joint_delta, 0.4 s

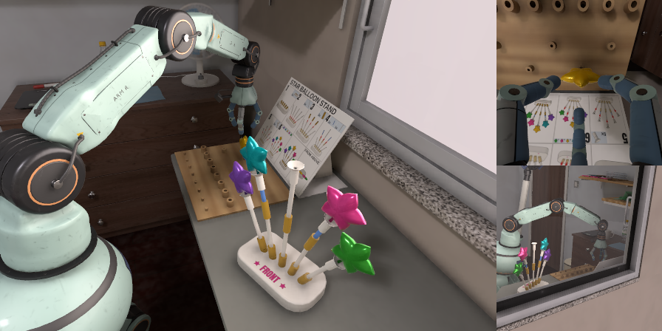R joints -7 49 56 -1 67 -22, 631 80 153, -1 -1 -100, 87 49 -1, 59, tips 0 -38 147, 33 19 146, -32 18 146. Torso joints 258. Base. Camera -148 -546 652, 66 51 -56, 62 -78 3

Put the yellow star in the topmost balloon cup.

R500515490503489505501t500500500i499499500m500500500 B500500500
